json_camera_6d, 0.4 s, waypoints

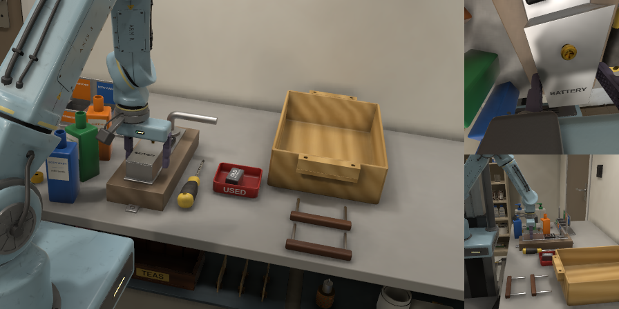R -209 2 1101, -9 87 49, 98 17 -12, 68. Camera 632, 9 -87 -49
{"arm": {"position": [-0.209, 0.002, 1.101], "rotation": [0.190, -0.464, 0.865, 0.978, 0.172, -0.122], "gripper": 0.068}}

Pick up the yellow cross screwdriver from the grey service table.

{"arm": {"position": [-0.196, -0.039, 1.074], "rotation": [0.190, -0.464, 0.865, 0.977, 0.172, -0.122], "gripper": 0.068}}
